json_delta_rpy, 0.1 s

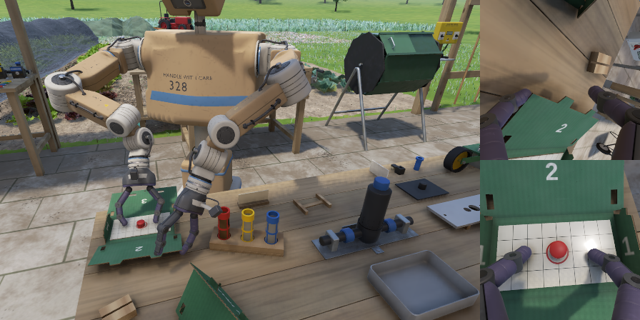R 450 -74 19, 56 18 -81, 31 -95 1, 70, tips 0 -44 145, 0 43 145. L 576 76 55, 57 -27 -78, 70 -34 63, 70, tips 0 43 145, 0 -43 145. Base. Camera 1040 313 553, -87 -15 -46, -17 99 1

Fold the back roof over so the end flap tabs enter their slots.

{"right": {"position": {"x": 0.0, "y": 0.5, "z": 0.1}, "grip": 0.57}, "left": {"position": {"x": -6.9, "y": -6.0, "z": 11.9}, "rotation": {"roll": 0.3, "pitch": 0.5, "yaw": -2.7}, "grip": 0.55}}
